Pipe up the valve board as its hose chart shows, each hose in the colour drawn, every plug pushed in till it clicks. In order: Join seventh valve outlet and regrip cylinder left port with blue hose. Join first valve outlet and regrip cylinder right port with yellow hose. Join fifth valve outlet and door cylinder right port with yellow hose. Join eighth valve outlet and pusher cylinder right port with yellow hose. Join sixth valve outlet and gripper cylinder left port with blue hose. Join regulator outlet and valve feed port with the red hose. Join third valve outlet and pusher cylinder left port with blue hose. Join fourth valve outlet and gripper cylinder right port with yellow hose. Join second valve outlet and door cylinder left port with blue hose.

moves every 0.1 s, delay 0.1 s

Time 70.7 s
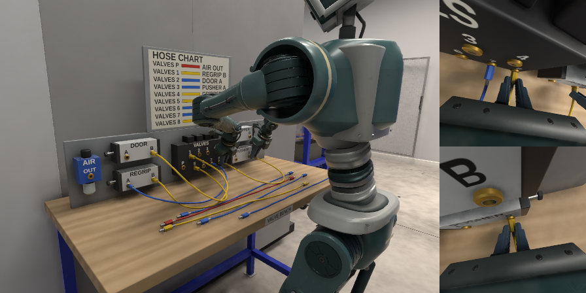C512 R546588590467588535574501568013e625500554 L506584555483584551570474566012e492517459

hold
hold
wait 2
R501499499 L501499499
R502499498 L502499499
hold
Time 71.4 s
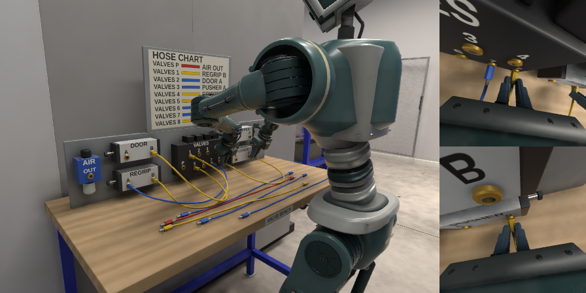C512 R546588590466587536574501568013e626500554 L506584555483584552570474566012e491517459

hold
R500499499
hold
hold
R501499499
R500499500
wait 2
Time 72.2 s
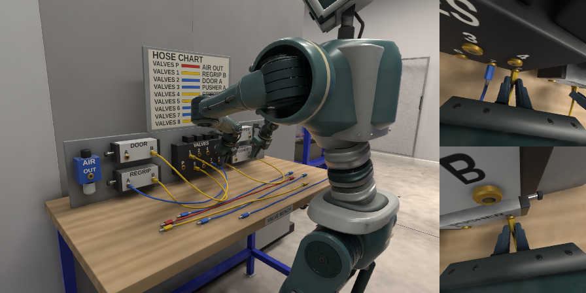C512 R546588590467587536574501568013e626500554 L506584555482584552570474566012e491517459

hold
R500500500500500500514 L502499498500500500514
R500500500500500500508 L502499498500500500508
hold
R500500500
R501499499 L500499500
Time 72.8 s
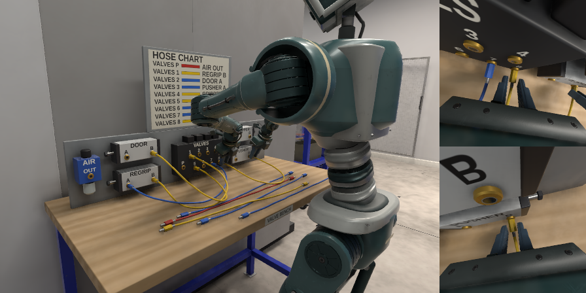C512 R546588590467587535574501568021e625500554 L506584555482584552570474566020e491517459

R504493497 L501492496
R506486494500501500500 L503482490
R509478490500502500500 L503471481499498500500
R512475489500505500500 L500465473499494500500
R514482489499511499500 L494472467498489500500
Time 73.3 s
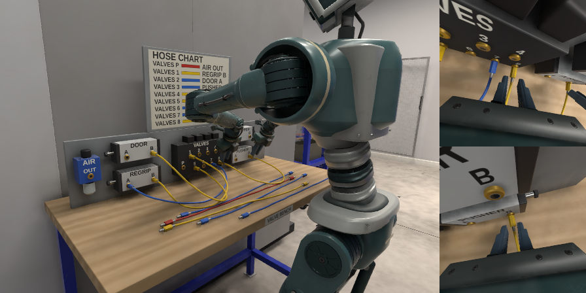C512 R549580587467587537575501566021e632496553 L507574549481584551569474568020e484510454

R515490489499516499500 L488482463497484500500
R514495490500518500500 L485489463496482500500
R515497491500518500500 L485491463496482500500
R516498490500518500500 L485493462496481500500
R515498490500517500500 L486495462496481500500
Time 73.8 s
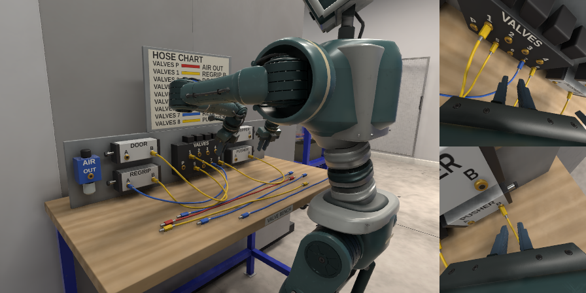C512 R556575582479587544591500542021e636495552 L501566530469586540548478585020e476505448

R514499490500517499500 L486496462496482500500
R515499490500518499500 L486498462496482500500
R514499490500518500500e497498501 L486500463496482500500e495500492
R515499489500518500500 L486501462496481500500e492500487
R514499489500518500500 L487502463496481500500e492502486
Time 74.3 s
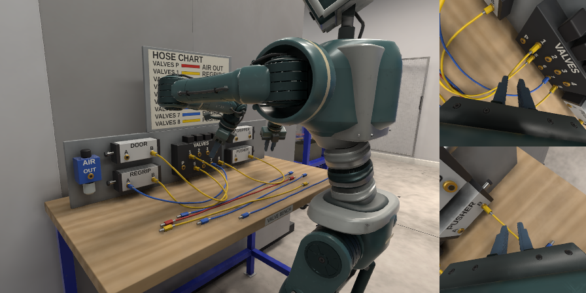C512 R566574576497587549600500506021e635495552 L493564507457588520513484598020e469503438

R515501489500518500500 L487503463496482500500e493504486
R515502489500518499500 L487505462496482500500
R514502489500517499500 L488506462496482500500
R514502489500518500500 L488508462496482501500
R516504488500518500500 L488510462496482501500e492499482
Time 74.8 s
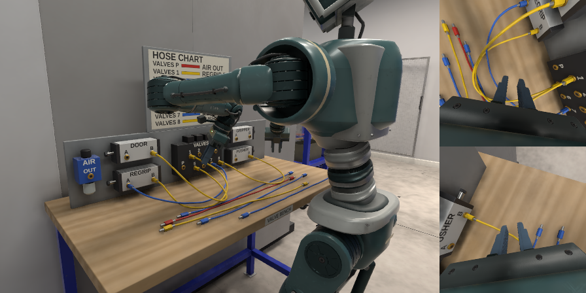C512 R574575569514587548596500472021e634496553 L486566486454589498478491597020e465506428

R516506488499518500500 L488512461496482500500e492495481
R515507488500518500500 L488514461497482500500e493500479
R515508487500518499500 L487517460497482500500
R515510487500517499500 L488519460496482500500
R515512488500517500500 L489521460496482500500
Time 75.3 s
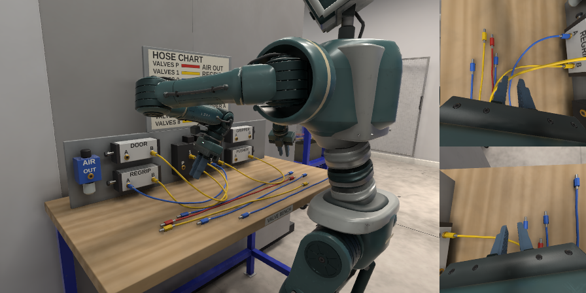C512 R582578563530587540580499440021e633499553 L479574464458588477446496584020e461507416

R514515489500515500500 L490522464497484500500
R509519493500510500500 L493523478498491500500
R503521497 L497523491499497500500
R501516500 L499516498500499500500
R500508500 L501508501
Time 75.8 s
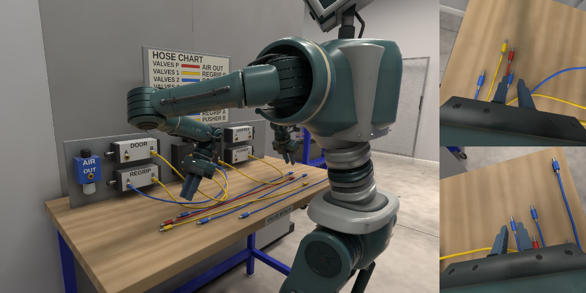C512 R587588558537586533568499426021e632504553 L475587451464587466431500572020e461513409

R500503500500500500500 L501503501
L500501500
hold
hold
hold
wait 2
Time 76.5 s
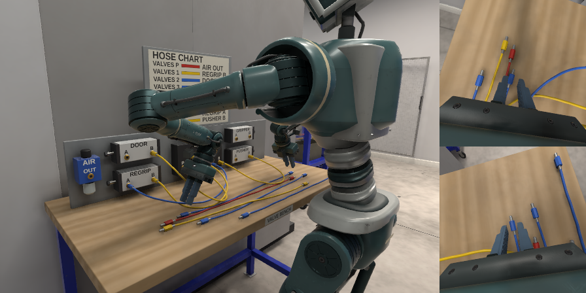C512 R588589558537586533568499426021e631504553 L475588452464587466430499572020e461513409

R499499501 L499500501
hold
R499500500
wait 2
R500501500 L500501500
R500507501500499500500 L501506500500503500500
R500513501 L501513500500506500500
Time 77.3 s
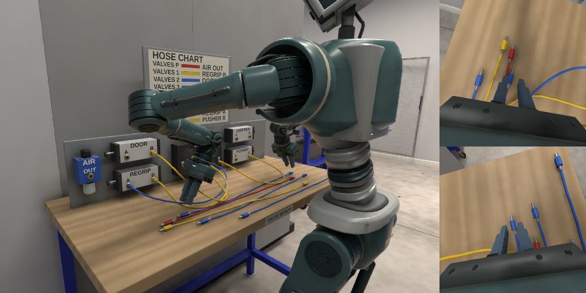C512 R587589559537586534568499426021e631505553 L475588452464587466431499572020e461513410

R500517501500499500500 L501517501500506500500
R500518501500499500500 L501518501500505500500
R500512500 L498512503
R500504500 L495504506
L494501508
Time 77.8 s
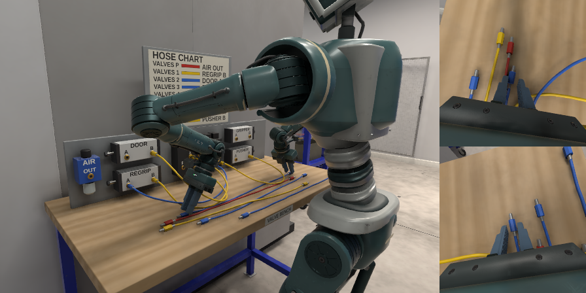C512 R587597559537586534569499427021e629508553 L475596453461587469437500578021e462516411

R500501500 L494502507
R499505500 L496506505
R499508500 L498510502
R500506501
hold
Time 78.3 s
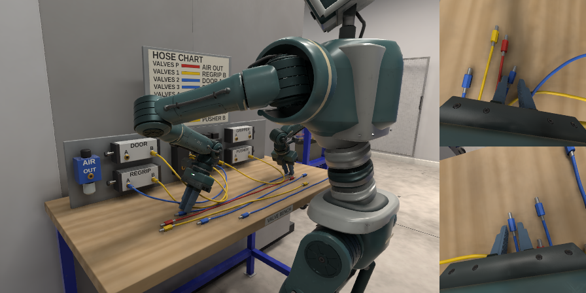C512 R587599559537586534569499427020e628509552 L473598455461587469437500578020e463517413

L499502501
hold
R500502501500499500480 L499502501500500500479
hold
hold
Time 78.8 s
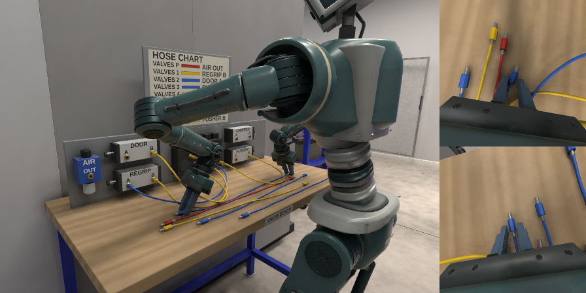C512 R587599559536587535569500428015e628509552 L473598455461587469437500578015e463517413

hold
hold
hold
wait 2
R500493500 L499493500
R500483500 L499482501
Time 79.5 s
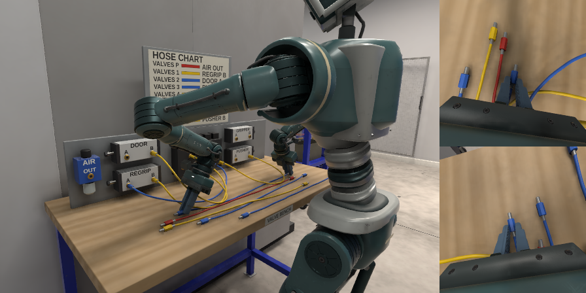C512 R587599559536587534570499428013e628509552 L473598455461587469437500578012e463517413

R500467499e509483501 L500467500
R503457494500501500500e513477501 L504457497
R513461484 L513460487
R525470473 L522468477e496483489
R530475467500499499500 L528473472499501501500e496477494
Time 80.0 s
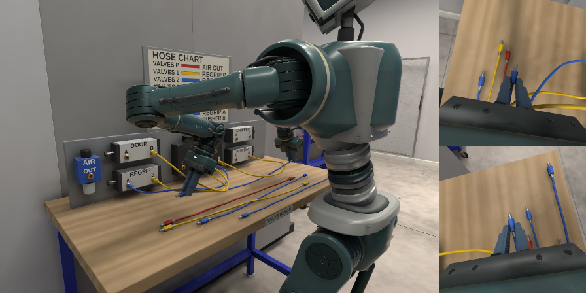C512 R592579552536587534569500428013e638500552 L478578450461587470437499578012e460508407

R529477467499497499500 L530477473499503500500e497474500
R515476480499491499500 L522477490499508500500e499474510
R497474494500486500500e507495499 L513475510499514500500e502470520
R484476505500483500500e501493500 L505477524499517500500e504475522
R478479512499482500500 L500480531500517500500e504481518
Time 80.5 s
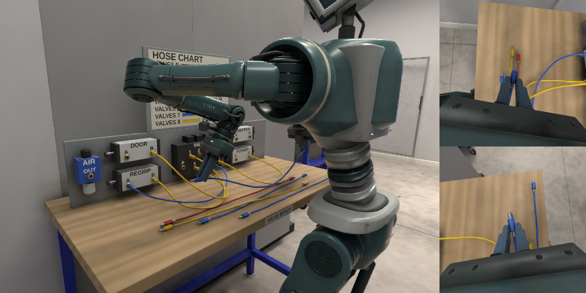C512 R596565544529587541582499443013e647496549 L488564449455586477454499589012e460493414

R475482514500482500500 L499484533500517499500
R475485513500482500500 L499487533500517499500
R476487513500482500500 L499489532500518500500
R477489513500482500500 L501492531500518500500
R476493512500482501500 L502494531501517500500
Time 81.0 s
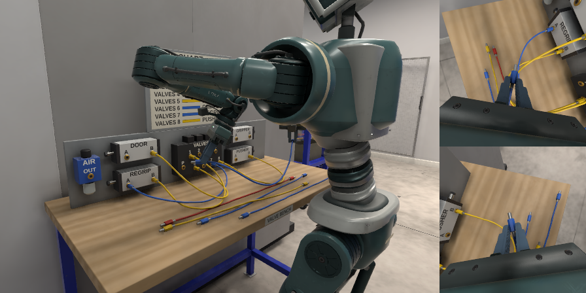C512 R583557552514587547597499475013e645492550 L488557467451587493486500599012e462488422

R476495512500482501500 L502496530501517500500
R477496511500482501500 L503498529500518500500
R477497511500481500500 L504499529500518500500
R477498510500482500500 L504499529501517500500
R476497510500482501500 L504500530501517500500
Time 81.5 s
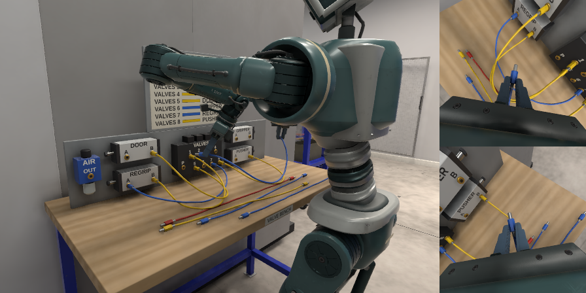C512 R570555558496587549600499510013e643491550 L490556484451587510519500598012e465486429

R477496510500482501500e498495500 L504502530500517500500e503505509
R477495510500482501500 L505504531500518500500
R477494509500482500500 L504508533500518500500
R477492508500482500500 L503512535501517500500
R476490508500482501500 L503516537501517499500
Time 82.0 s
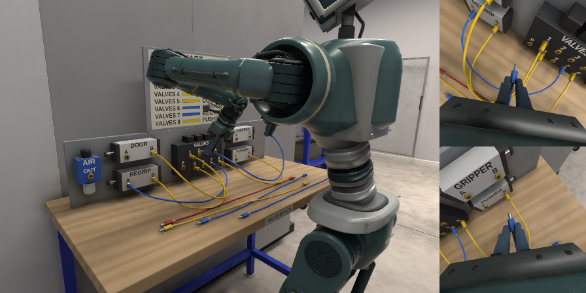C512 R557552563479587544590500543013e641488551 L492559502457587525551500586012e468489435

R476488508500483501500 L503520539500517499500
R475489509500483500500 L502523540500517500500
R476493510500485500500 L500524538501515500500
R480502511500491501500 L494521529501509500500
R485509512501496501500 L490517519500504500500
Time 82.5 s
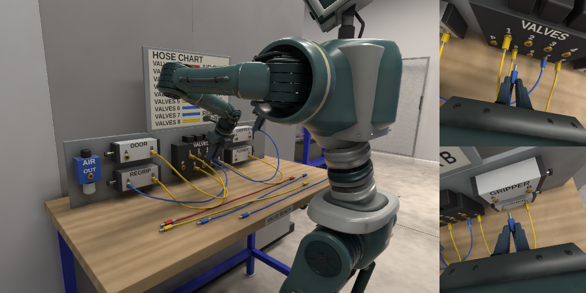C512 R544549568467588536575501567013e636487552 L492571522466587536572500569012e473497444

R491509509 L492511510
R496505505500500500500 L496506504
R499502502 L499502501
hold
R500500500
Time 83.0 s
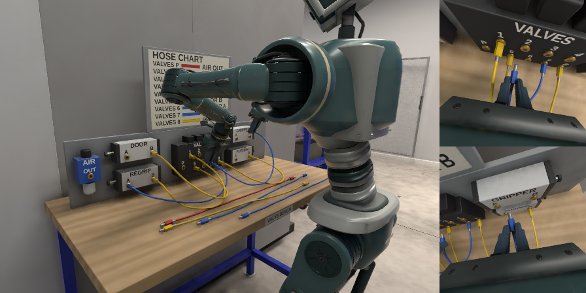C512 R541552571467587536574501567013e633489552 L489574525466587536573500568012e473499445

hold
hold
R496504498 L501504504
R490510497e487500502 L503510510
R484519496e480502503 L506518516
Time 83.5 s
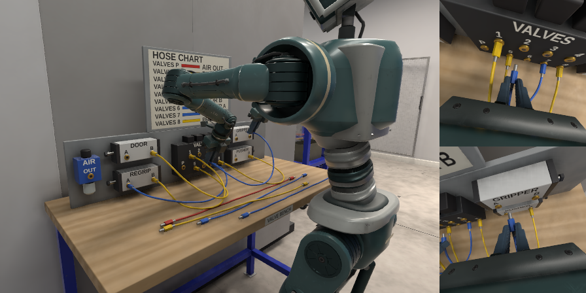C512 R539554570467587536574501567013e631489553 L490576527466587536573500568012e475500447

R480523495 L508523520
R482518498 L504518518
R486510502 L499510515
R490504504500500500500 L496504510
R493500505 L496500507
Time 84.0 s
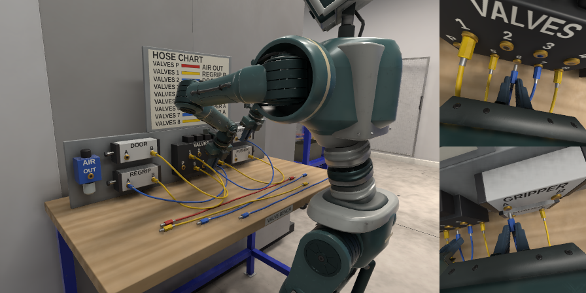C512 R531562570467587536574501567013e622491554 L491584535466587536573500569012e481506453

R495499505 L496499505
R496499505 L496500504
L497499504501500500500
L498499503
hold
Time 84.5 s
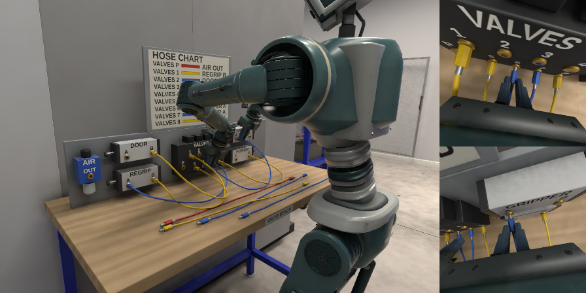C512 R529561572467588536574500567013e619491554 L489584537466587536573500569012e482507454

hold
R496500504 L496499504
R493500507 L493500508
R492500509 L492500509
R491500510 L491500510
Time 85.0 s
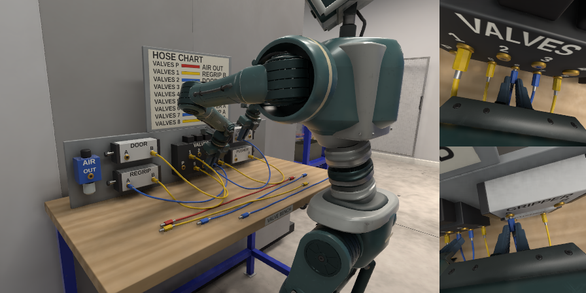C512 R528561573468588535574500567013e617492554 L488584538467587535573500569012e483507454

L493500509
R494500507 L493500508
hold
hold
R497500503 L497500504
R500500500 L500499500
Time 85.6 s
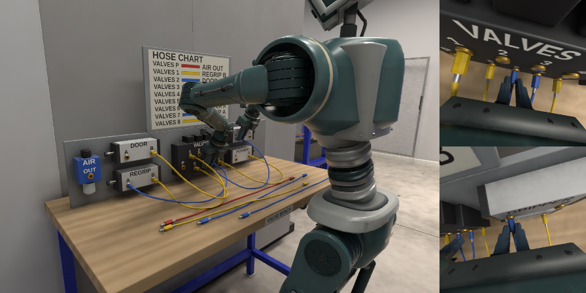C512 R528562573468588535574500567013e617492554 L488584539467587535573500569012e483507455

R501500499 L501499499
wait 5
R501499498
hold
hold
R500499499
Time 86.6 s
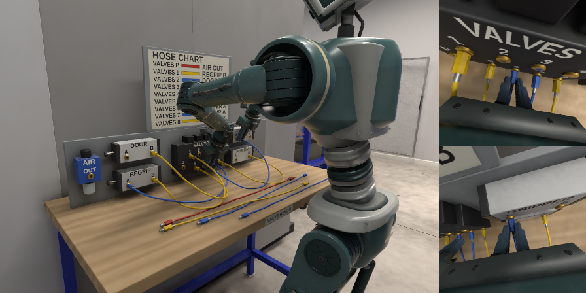C512 R527562573467587536574500567013e618492554 L488584539466587536573500569012e483507454

hold
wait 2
R501499499500500500515 L501499499500500500515
R501499499500500500508 L501499499500500500508
hold
hold
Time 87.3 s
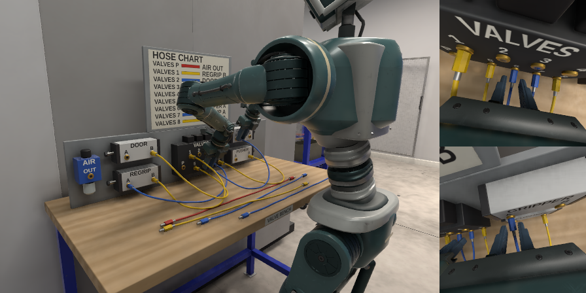C512 R528561573467587536574500567021e618492554 L489584538466587536573500568027e483507454

R500501501
hold
hold
hold
R501497499 L501497499
R504490496 L503490497
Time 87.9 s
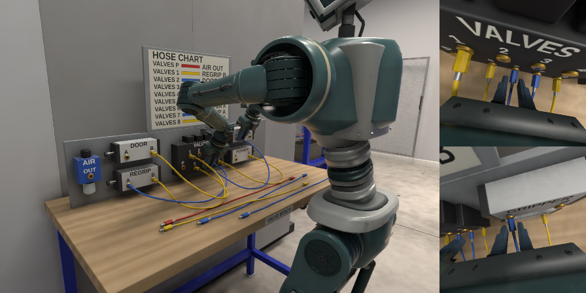C512 R528561573467587536574500567021e618492554 L488584538466587536573500569020e483507454

R508482492500502500500 L504480491500498500500
R513477488500506500500 L503471481500494500500
R518480487500510500500 L500468472500490500500
R519491488500514500500 L494475466500487500500
R520500490500517499500 L490482464500484500500
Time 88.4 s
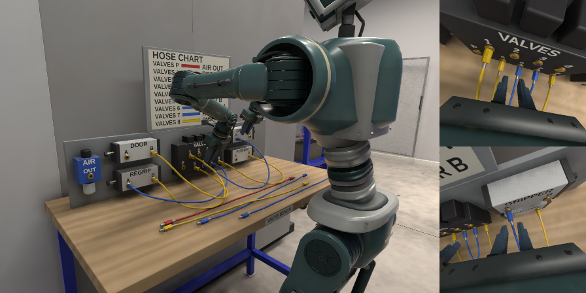C512 R535552568471587540581500558021e624487553 L489571528462587533565499576020e475497447

R520504490500518499500 L488487464499482500500
R520505489500518500500 L488488463499482500500
R520505489500518500500 L489489462500483500500
R520505489500518500500 L489491463500483500500
R520505489500518499500 L489493464499482500500
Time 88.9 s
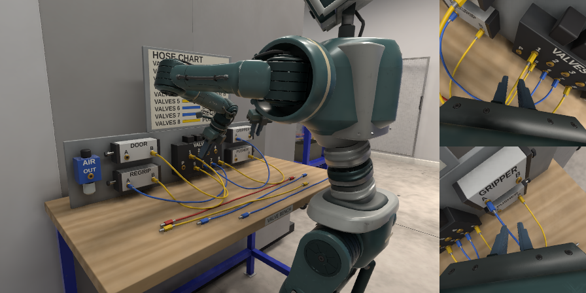C512 R546554562487587548596500527021e624488553 L483563508454587520537499593020e468492437

R520506489500518499500 L489494463499482500500
R519507489500518500500 L490495464500483500500
R519507489499518500500e497500500 L490497464500483500500
R520507489499518500500 L490498463499482500500
R520507488500518499500 L490500464499483500500
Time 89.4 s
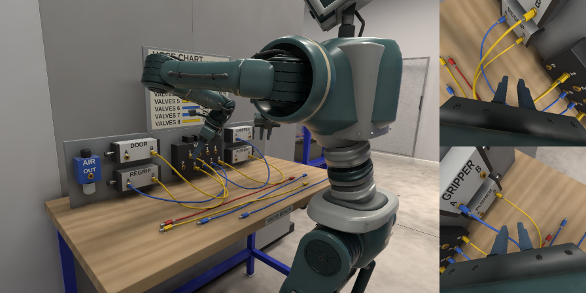C512 R557557556504587549600500492021e623489554 L477561487450587503505499600020e463491426

R520510488500518499500 L490502464499483500500
R519511488500518500500 L491505464499483500500
R520514488500518500500 L491509464500483500500
R521517488500518500500 L490512462500483500500
R521520487500518499500 L490516461500483500500
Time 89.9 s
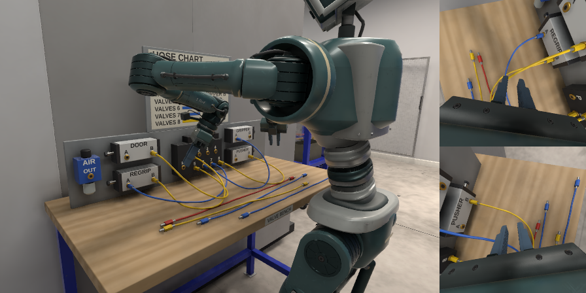C512 R568563549521587545591500459021e623494554 L472563467452587487472499596020e460494413

R521522487500518499500 L490520461500483500500
R521524487500518500500 L491523461499483500500e498509476
R521527486500518500500 L491526461499483500500e499509476
R520529487500517500500 L491528463500484500500
R517530489500514500500 L492529468500486500500
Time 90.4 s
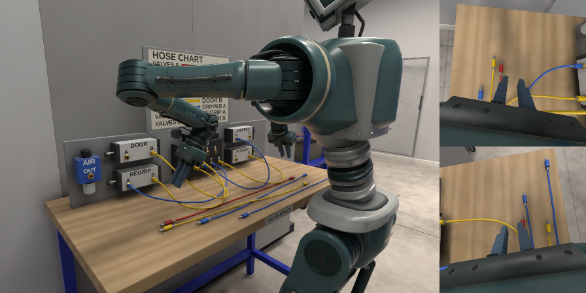C512 R580577542536587535571499430021e623503554 L467576446459587472443499582020e458500398

R509528494500508500500 L496527482500492500500
R503523498500503500500 L499522494
R501514500 L500514499
R500506500 L500506500
hold
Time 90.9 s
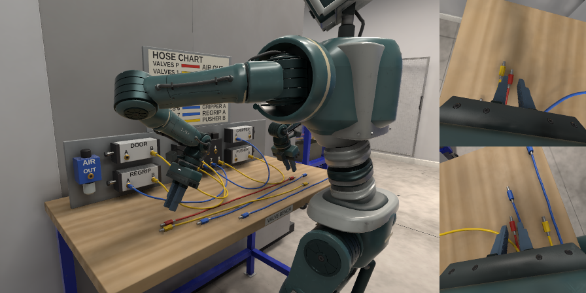C512 R584588539540586531563499423021e622508553 L465588438462587468434499575020e459504396

L500501501
hold
hold
R500500500
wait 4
R499500501
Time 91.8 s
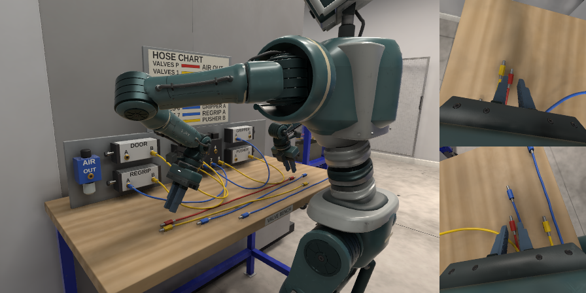C512 R584589539539586531563499423021e622508553 L465588439462587468434499576020e459504396

hold
hold
hold
R499508501500499500497 L501508500500499500500
R499517502 L502516500
R499520503500499500500 L501520500
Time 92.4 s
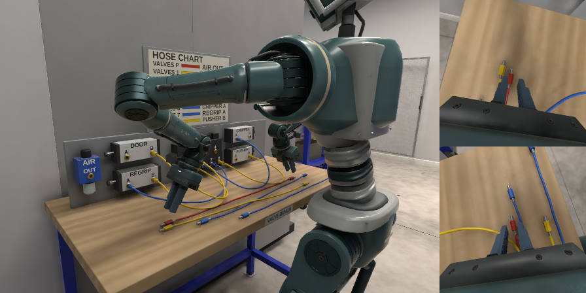C512 R583591540539586532564499423018e621510553 L465590439462587467434499575020e459506398

R499518502 L501519500
R500514501 L500514500
R500511500 L500509499
L500505500
R500502501
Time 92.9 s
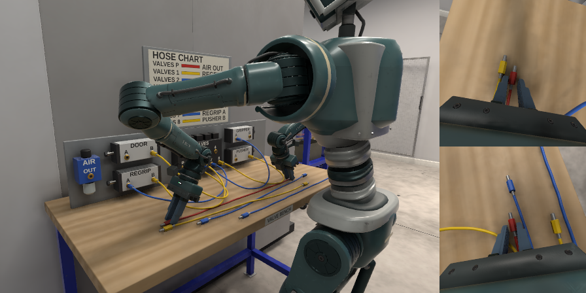C512 R583598540539586532564499424018e620513552 L465598438462587467434499575020e460510399

R500502501
R500502501500499500483 L500502501500500500479
hold
R501502500499500500500 L500502501
hold
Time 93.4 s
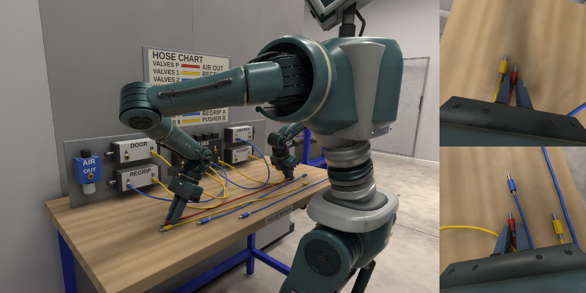C512 R583598540538586533565500424013e620513552 L466598438462586467434500575013e460510400

hold
hold
R501493499 L499493502
R501482498 L500481502
R501466497e507480504 L503466499
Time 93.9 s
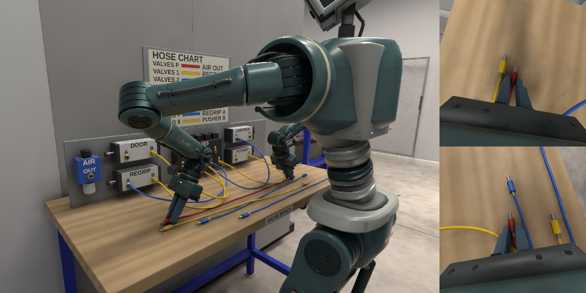C512 R583596540539587532565499424013e620513552 L465596439462587467434499575012e459509399

R504456492 L507456494e498478487
R513457483 L514457485e499480481
R520463474500499499500 L521462477e500484475
R511466471500495499500 L516466476498505500500e502486476
R495466472500490500500e480480502 L505467480497511500500
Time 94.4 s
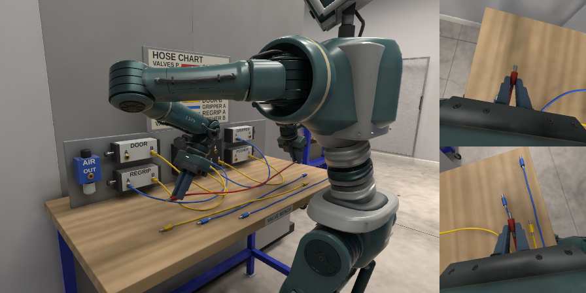C512 R589575532537587533567500425013e627503553 L473574432462587468435499576012e459500390

R476471479500485500500e461472501 L491473490496514500500e503493485
R462476486500482499500e452470498 L479478500496516500500e504490482
R457481490499482499500e452471493 L474482505497518500500
R456483491499482500500e458474490 L474484506497518500500
R456486491500482501500e465482490 L475486505497517500500
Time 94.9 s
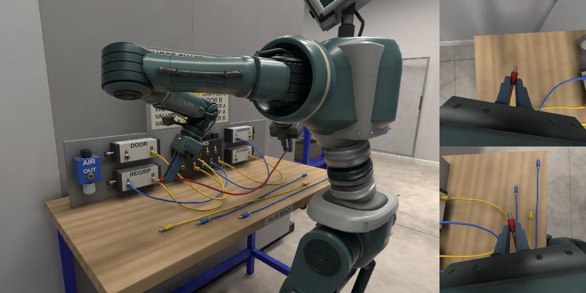C512 R570560522525587543588499452013e603486551 L463560429453585477463505593012e462492376

R455488491500481501500e467489488 L474488506497517500500
R455491490500481500500e470492489 L474491507497518501500
R455493490500482501500e472494488 L475494506497518501500
R455496490500482501500 L475497505496517500500
R454498490500481500500 L474498506496518500500
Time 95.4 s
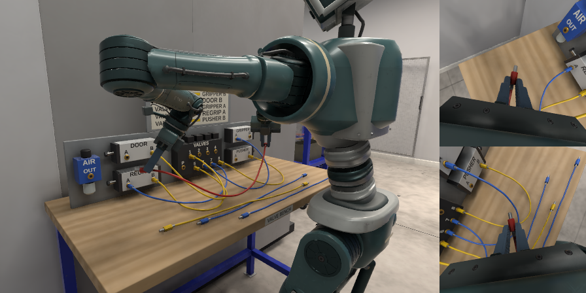C512 R545555517508587549599499486013e585482544 L449555433447584488496511599012e465492367

R455500490500482500500 L475499507497518501500
R455500490499482501500 L475500506497517501500
R454500490499481501500 L475500506497517500500
R454502489500482501500 L475499506497518500500
R452505488500482501500 L473498507497518500500
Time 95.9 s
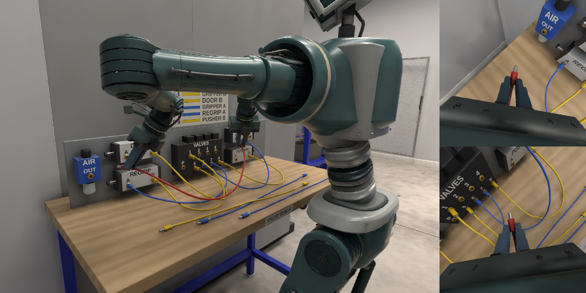C512 R519556511491587548598499521013e572483536 L435555436444583502529518594012e468493362

R451507488500481501500e480512485 L472497507497517500500
R449509488500481501500 L472496507497517500500
R449512488500483501500 L473495507497517500500
R449514487500484501500 L472495506497516501500
R449516487500484500500 L471495507497515501500
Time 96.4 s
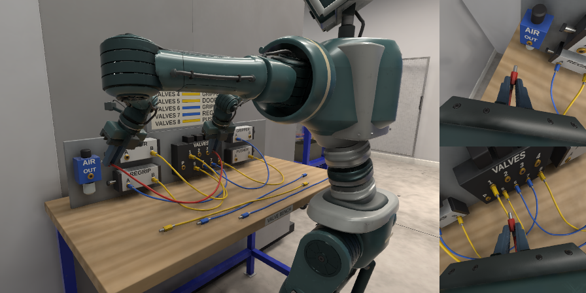C512 R493561504476587543587499549013e563488528 L421553440447584513555522580012e468493361

R451518491500485501500 L472499508497514500500
R455519496500487501500 L473503509498512500500e494494513
R467517503500492501500 L478510510499508500500
R482514509500497501500 L484515510
R492510508 L491514507
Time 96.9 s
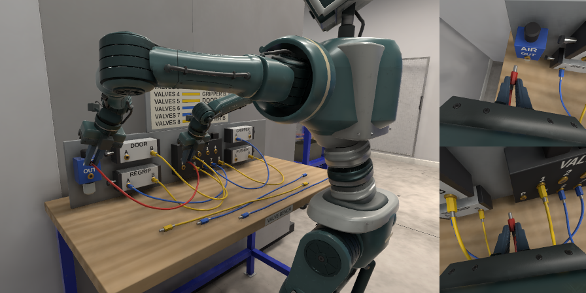C512 R471570502468587537574500567013e553498515 L406555445451584521571525566012e465491366

R496505505 L496508504
R499502502
hold
hold
L500500500
hold
